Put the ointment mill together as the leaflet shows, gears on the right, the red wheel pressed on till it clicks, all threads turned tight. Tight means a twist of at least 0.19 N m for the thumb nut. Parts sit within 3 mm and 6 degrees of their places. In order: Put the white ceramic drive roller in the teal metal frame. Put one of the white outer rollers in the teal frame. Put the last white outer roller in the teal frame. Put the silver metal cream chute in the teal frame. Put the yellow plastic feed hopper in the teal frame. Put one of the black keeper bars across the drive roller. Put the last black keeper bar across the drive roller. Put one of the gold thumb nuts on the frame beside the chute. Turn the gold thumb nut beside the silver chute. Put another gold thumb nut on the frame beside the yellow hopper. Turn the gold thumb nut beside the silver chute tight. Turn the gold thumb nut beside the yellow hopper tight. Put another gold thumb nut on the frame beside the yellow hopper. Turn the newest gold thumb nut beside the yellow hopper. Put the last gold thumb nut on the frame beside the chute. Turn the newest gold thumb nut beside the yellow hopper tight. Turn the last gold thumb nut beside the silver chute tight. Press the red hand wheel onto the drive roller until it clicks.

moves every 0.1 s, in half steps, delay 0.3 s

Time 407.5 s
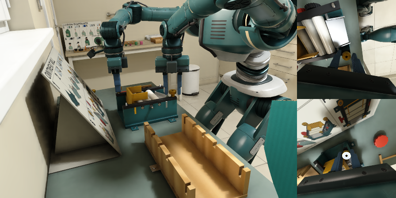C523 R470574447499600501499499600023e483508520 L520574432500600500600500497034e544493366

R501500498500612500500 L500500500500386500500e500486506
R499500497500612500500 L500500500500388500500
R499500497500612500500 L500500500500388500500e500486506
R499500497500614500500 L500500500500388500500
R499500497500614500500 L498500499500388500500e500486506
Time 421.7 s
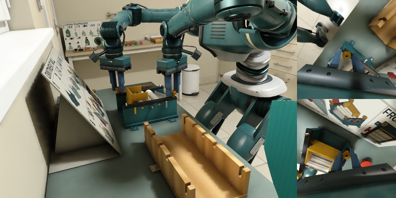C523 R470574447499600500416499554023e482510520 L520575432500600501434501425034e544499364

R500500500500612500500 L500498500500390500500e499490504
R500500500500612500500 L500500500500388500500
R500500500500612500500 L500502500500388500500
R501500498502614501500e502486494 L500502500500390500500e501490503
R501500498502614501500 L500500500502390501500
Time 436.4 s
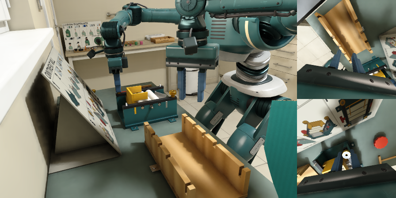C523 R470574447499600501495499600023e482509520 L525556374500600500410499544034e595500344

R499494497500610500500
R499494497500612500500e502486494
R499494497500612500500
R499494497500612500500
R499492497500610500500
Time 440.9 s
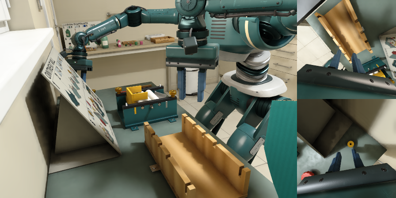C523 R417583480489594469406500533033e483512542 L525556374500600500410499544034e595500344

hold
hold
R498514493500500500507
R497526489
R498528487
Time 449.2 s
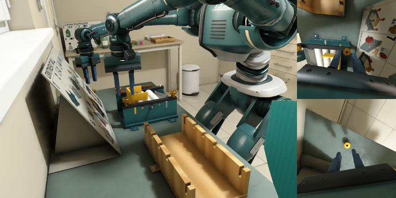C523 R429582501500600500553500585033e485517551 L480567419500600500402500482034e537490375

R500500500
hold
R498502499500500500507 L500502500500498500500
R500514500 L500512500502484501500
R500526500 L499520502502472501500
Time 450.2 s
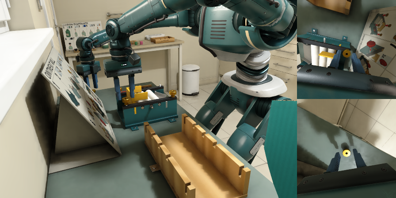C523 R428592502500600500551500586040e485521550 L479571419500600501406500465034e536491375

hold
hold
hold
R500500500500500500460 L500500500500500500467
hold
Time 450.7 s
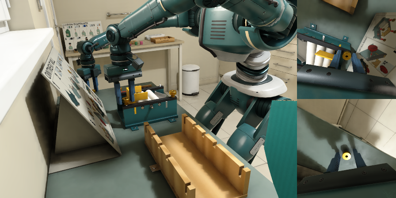C523 R428595502500600500551500586040e484522549 L479575419500600501410500456034e536492377

hold
hold
hold
hold
R500496500 L502500501500508500500
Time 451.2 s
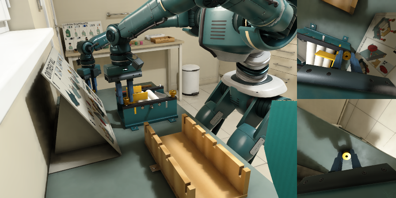C523 R428595502500600500551500586024e484522549 L479574419500600501410500456024e536492376

R500478500 L502500501500546500500
R505456497 L502500501500588500500
R528444486500490500500 L500500500500608500500
R556442472501476498500 L500500500500612500500
R579446458500452500500 L500500500500612500500
R593452453500434500500 L500500500500612500500
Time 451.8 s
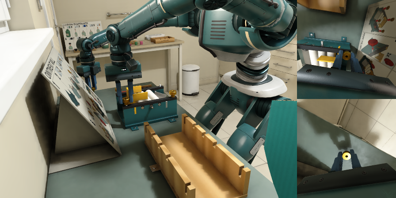C523 R429591502499600500551501586023e485520550 L479574419500600501401500487024e536493375

R598460450500424500500 L500500500500612500500
R598464450501422498500 L500500500500612500500e499508497
R601466449503422499500 L499500502500614500500
R603468448501420498500 L497500501500614500500
R603472448501420498500e494480479 L497500501500612500500
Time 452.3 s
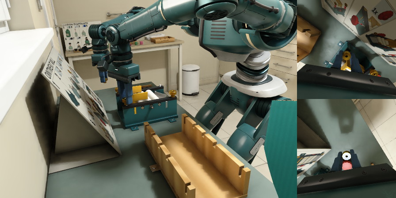C523 R449577491499600500506500600023e487513557 L479575419500600501439499579024e536498373

R601474449500422500500 L497500501500612500500
R602476447500422500500 L499500502502612501500
R604478446501422498500 L499500504502612501500
R605482448501422498500 L499500504502614501500e501506498
R603486449501428498500 L499500504502614501500
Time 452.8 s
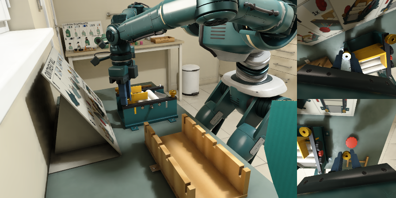C523 R477569478498600501438498578023e485508552 L480575418500600500538499592024e536501372

R593498453500446500500 L499500504502614501500
R579510458500466500500 L499500504502612501500
R548524476501484498500e497506457 L501500504500612500500
R517530493501494498500e499506483 L501500504500614500500
R502520501e498510499 L501500504500614500500
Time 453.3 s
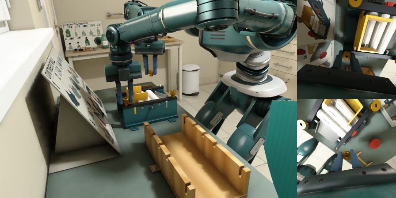C523 R504565464498600501403498523023e482506535 L479575418500600501599500513024e536504371

Re499504502 L501500504500614500500
L501500504501612498500
L501500503501612498500
L503500503500614500500e501502498
L503500503500606500500
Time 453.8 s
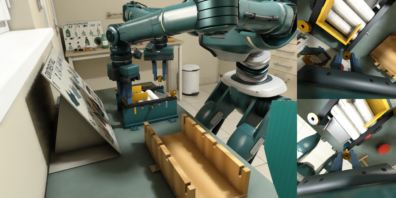C523 R510570461499600501401499516023e482508529 L479575418499600500561501421024e536506370

L501500503501566498500
L501498503501524498500
hold
hold
L502498501500500500510
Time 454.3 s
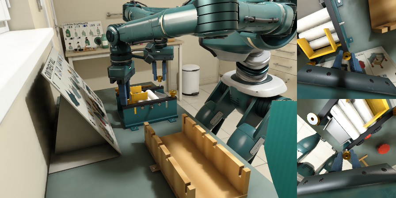C523 R510570461499600501401498516023e482507529 L479575419500600501475501403024e536508370

hold
hold
L500500500
R500502500500498500500 L500502500500492500500
R500506500498480499500 L500502500500452500500
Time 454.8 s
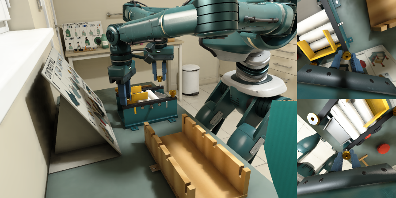C523 R510570461499600501401498516023e482507529 L479574419500600501473501404033e536508370

R500512500498462499500 L500500500500410500500
R497514501498468499500 L500500500500392500500e499488504
R498512499498484499500 L500500500500388500500
R500510500 L500500500502388501500
R500510500500506500500 L500500500502388501500
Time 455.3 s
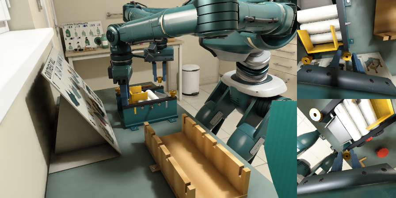C523 R510572461499600500400499502023e482509530 L479575419500600501507501400034e536508370

R500512500501546498500 L500500500500388500500
R500512500501590498500 L500500500500386500500e499488504
R500506500502610501500 L500500500500386500500
R499500502502614501500 L500498500500388500500
R499500502500612500500 L500500500500388500500
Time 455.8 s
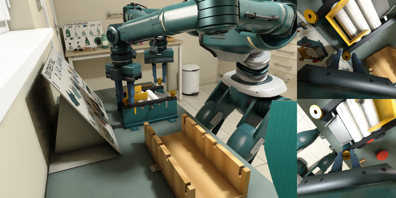C523 R510574461499600500400499508023e482510530 L479575419499600501589501455034e536506371

R500500500500612500500 L500500500500388500500
R502500501500612500500e501492498 L500500500500388500500e498486506
R502500501500612500500 L500500500500388500500
R503500499501614498500 L500500500502388501500
R503500499501614498500 L500500500500388500500
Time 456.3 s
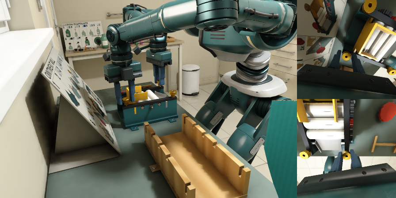C523 R510574461499600500456500590023e482511530 L479575419500600501583500555034e536504371

R503500497500612500500 L500500500500386500500e498484508
R501500496500612500500 L500500500500386500500
R501500496501612498500e501492496 L501498498500388500500
R501500496501614498500 L500500500500388500500
R500500494500614500500 L500500500500388500500
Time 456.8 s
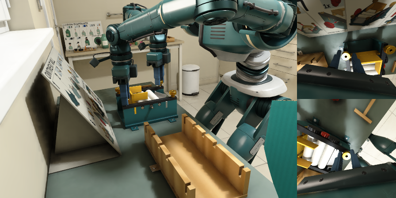C523 R510574461499600500556500583023e482510530 L479575419500600501494499600034e536500373

R500500494500612500500 L500500500500388500500
R500498494500612500500 L501500498500388500500e499480508
R498498493498612499500 L500500500500388500500
R497498495497614501500 L500500500500386500500
R497498495499614502500 L500502500500394500500
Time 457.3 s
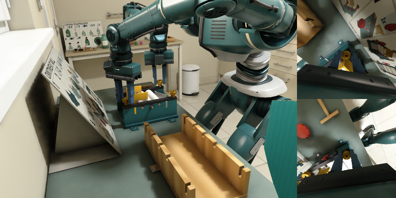C523 R510574462500600501600500494023e482509530 L479574419500600501411500545034e536497374

R496498494499612502500 L498500499500434500500
R496498494499612502500e501492498
R495498496499614502500
R495498496499614502500 L500500500500500500500
R495498496499612502500
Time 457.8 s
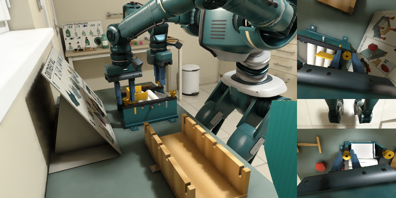C523 R510574461500600501545500410023e482508530 L479575419500600501410500457034e535493376

R497498497500606500500
R496498499500566500500e503488499
R496498499500524500500
hold
hold
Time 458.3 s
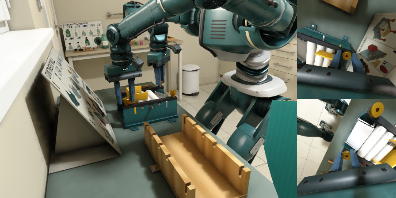C523 R510574461500600500446500416023e482508530 L479574419500600501411500455034e535492376

R496498499501500503510 L501500498500500500467
hold
L500502500
hold
R500500500500492500500 L502502501501508498500
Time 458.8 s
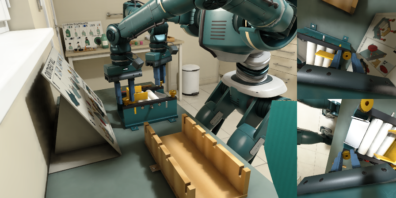C523 R510574461500600500437500422025e482506530 L479574419500600501410500455027e536493376

R500500500500452500500 L502502501501546498500
R500500500500412500500 L502502501500588500500e500508494
R500500500500392500500 L500502500500608500500
R500500500498388499500 L500502500500612500500
R500500500498388499500 L500502500500612500500
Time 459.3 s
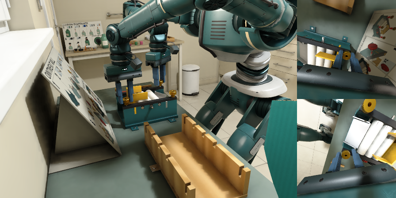C523 R510574461499600500449500414033e482506530 L479574419500600501405500468024e536493376

R500500500500386500500 L500502500500614500500
R500500500500386500500 L500502500500614500500
R500500500500388500500 L499502502500612500500
R500500500500388500500e500496500 L499502502500612500500
R500500500498388499500 L499500502500612500500e501506498
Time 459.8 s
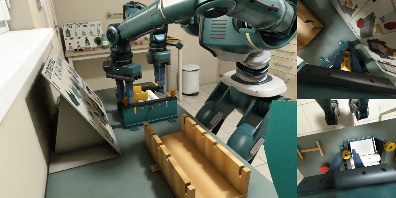C523 R510574461500600500548500412033e482508530 L479574419500600501424499565024e536497373

R498500499498388499500 L499500502500612500500
R499500502500388500500 L499500502500614500500
R500500500499388502500 L499500502500614500500
R500500500498386499500 L499500504500612500500
R500500500500386500500 L499500504500612500500
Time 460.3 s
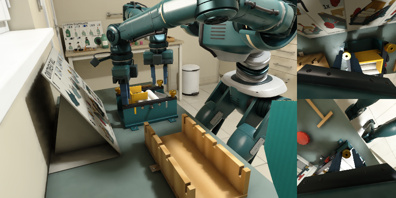C523 R510574461500600500600500497033e482508530 L480574418500600501518499598024e536501372

R499500502500388500500e500498500 L499500504500614500500e497506501
R500500500500388500500 L499500504500614500500
R499500502500388500500 L499500504500612500500
R500500500500388500500 L501500504502612501500
R500500500498388499500 L501500504502614501500
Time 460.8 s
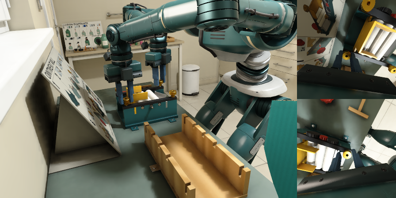C523 R510574461499600500552500585033e482510530 L479574418500600501594500533024e536504371

R500500500498386499500e502496501 L501500504500614500500
R502500501500388500500 L501500504500612500500e500502500
R502500501500388500500 L501500504500612500500
R500500500500388500500 L501500503501614498500
R499502502500388500500 L501500503501614498500
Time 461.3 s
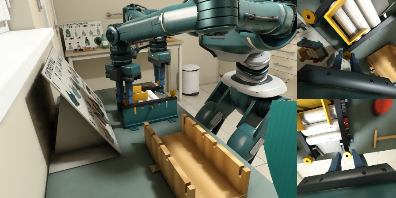C523 R510574461499600500452500588033e482510530 L479574418499600500576501435024e536507370

R500500500500394500500 L501500503501604498500
R500500500500434500500 L501500503500566500500
R500500500500476500500
L501500503500504500500
hold
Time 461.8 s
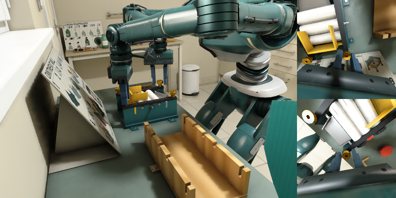C523 R510574461500600500400500505033e482511530 L479575419500600501484501401024e536508370

R500498500500500500467 L501500503500500500510
hold
R500500500
hold
R498500499499508502500 L501500498500490500500
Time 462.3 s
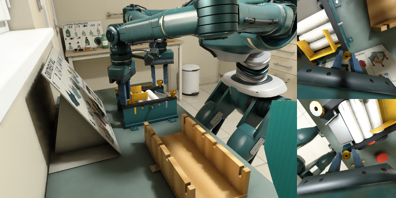C523 R510574461500600500400500494030e482511530 L479575419499600501473501404027e536509370

R498500499499548502500 L501500498500452500500e499490502
R498500499500590500500 L500500500500412500500
R498500499500608500500 L500500500500392500500
R498500499500612500500e501494498 L500500500502388501500
R500500500500612500500 L498500499502388501500
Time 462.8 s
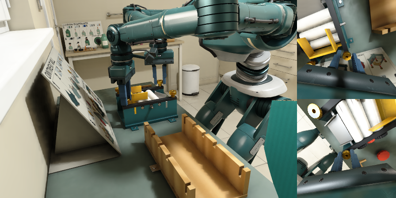C523 R510574461500600500400500508023e482511530 L479575419499600501487501401034e536508370

R500500500502612501500 L500500500500388500500
R500500500502612501500 L500502500501386498500
R501500498500614500500e501496498 L500500500500386500500
R501500498500614500500 L500500500500388500500e501490503
R501500498500612500500 L500498500500388500500
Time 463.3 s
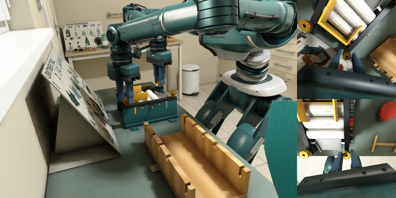C523 R510574461499600500455500590023e482510530 L479575419499600501578501438034e536506370

R501500498500612500500 L500498500500388500500
R501500498500612500500e501492496 L500500500500388500500e501486503
R501500498501612498500 L500502500500388500500
R499500496501612498500 L500500500500388500500
R499500496501614498500 L498500499500386500500
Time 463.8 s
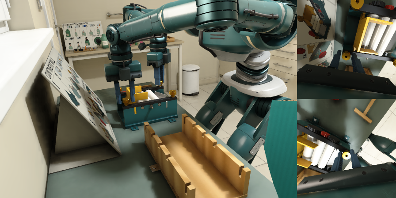C523 R510574461499600500556500583023e482510530 L479574419500600501593500537034e536504371

R499500496500614500500 L501500498500386500500e501486503
R499500496500612500500 L501502498500388500500
R499500496500612500500 L500500500500388500500
R497498495500614500500e501492498 L498500499500388500500
R497498495500614500500 L498500499500388500500
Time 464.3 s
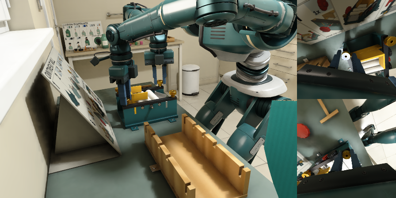C523 R510574461499600500600501493023e482509530 L479574419500600501514499599034e536501372

R497498495500612500500 L500500500500388500500e499480508
R497498497500612500500 L500500500500388500500
R497498497500612500500 L500500500500388500500
R497498497500614500500 L500502500500388500500
R497498497500614500500e501492498 L500500500500386500500
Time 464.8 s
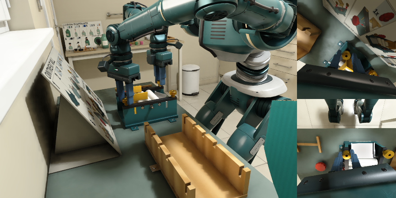C523 R510574461500600500544500410023e482508530 L479575419500600501422499562034e536497374

R497498497502606501500 L500500500500394500500
R497498497502566501500 L500500500500434500500
R496498499500524500500
hold
L500500500500500500500
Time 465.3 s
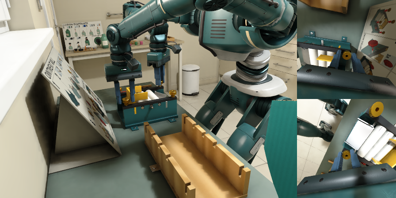C523 R510574461500600500446500416023e482507530 L479574419499600501406500465034e535493375

hold
hold
R496498499500500500510 L498500499500500500467
R496498499500500500509
hold
R500500500500498500500
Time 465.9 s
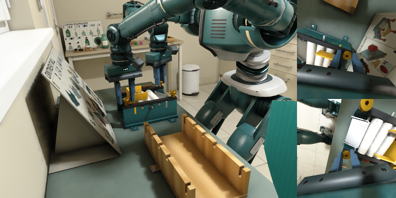C523 R510574461500600500437500422023e482507530 L479574419500600501411500455033e535493376

R502500501500490500500 L502502501500508500500
R502500501500452500500 L502502501500546500500
R500500500500412500500 L502502501501588498500
R500500500500392500500e501500498 L500502500501610498500
R500500500499388502500 L500502500500614500500
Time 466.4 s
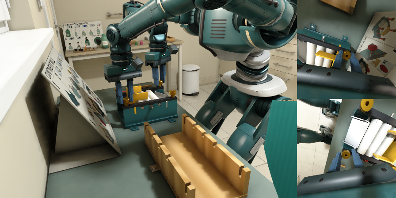C523 R510574461500600500443500418032e482507530 L479574419499600501408500461024e535493376

R500500500499388502500 L500502500500614500500
R500500500500388500500 L500502500500612500500e502510494
R500502500500386500500 L500500500500612500500
R500500500498386499500 L498500499500614500500
R500500500498388499500e502496501 L497500501500614500500
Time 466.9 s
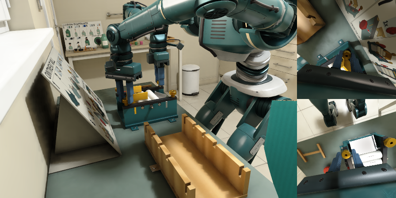C523 R510574461499600500538500407032e482508530 L479574419500600501418499557024e536497373

R500500500500388500500 L497500501500612500500e499512497
R500500500500388500500 L497500501500612500500
R499500502500388500500 L497500501500612500500
R497502501500388500500 L497500501500612500500
R498500499500386500500 L497500503500614500500
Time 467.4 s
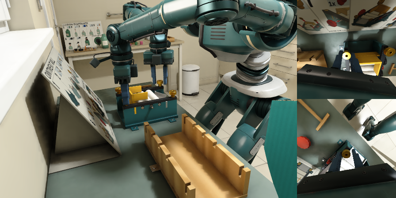C523 R510574461500600500599500487032e482508530 L480574418500600501508499600024e536501372

R500500500498386499500 L499500504500614500500e497506501
R500500500498388499500 L499500504502612501500
R499500502500388500500 L499500504502612501500
R500500500500388500500 L499500504502614501500
R500500500500388500500e500496500 L501500504502614501500
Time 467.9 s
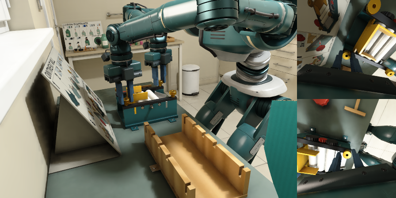C523 R510574461500600500561500579032e482509530 L479574418500600500590500543024e536504371

R500500500500388500500 L501500504502612501500e501504498
R500500500500388500500 L501500504502612501500
R502500501500388500500 L501500504500614500500
R500500500500386500500 L503500505500614500500
R500500500498386499500 L503500505501612498500
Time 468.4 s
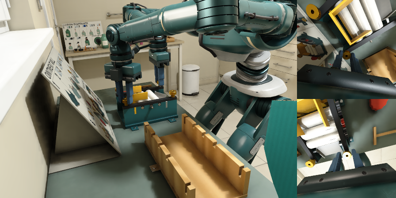C523 R510574461499600500462499593032e482510530 L479574418500600500583501444024e536506370

R500500500498388499500 L503500503501612498500
R499500502500396500500e500496500 L503500503501606498500e500502500
R500500500499434502500 L503500503501568498500
R500498500500476500500
R502500501500496500500
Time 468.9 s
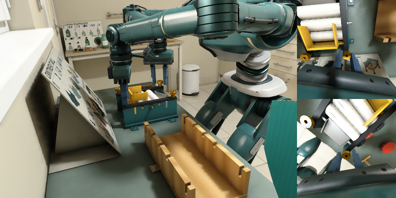C523 R510574461500600500401500514032e482511530 L479575419499600501493501400024e536508370

R500500500
R500500500500500500467 L504500501500500500510
L504500501500500500509
L502500501
hold
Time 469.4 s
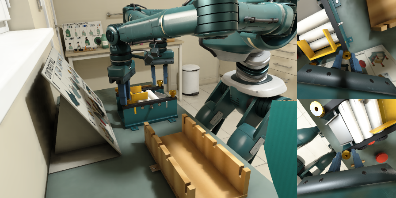C523 R510574461499600500400499494032e482511530 L479575419499600501473501404024e536508370

R498500499500508500500 L500500500501492498500
R498500499500548500500 L500500500501452498500
R498500499500590500500 L500500500500412500500
R498500499500610500500 L500500500500392500500
R500500500502612501500 L500500500500388500500e502488501
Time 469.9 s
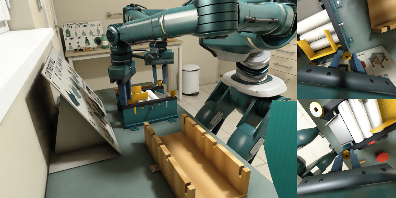C523 R510574461500600500400500500023e482511530 L479574419500600501479501402033e536508370

R500500500502612501500 L498500499500386500500
R500500500500612500500e500494500 L500500500500386500500
R500500500500612500500 L500500500500388500500
R500500500500612500500 L500500500500388500500
R501500498502614501500 L500500500500388500500
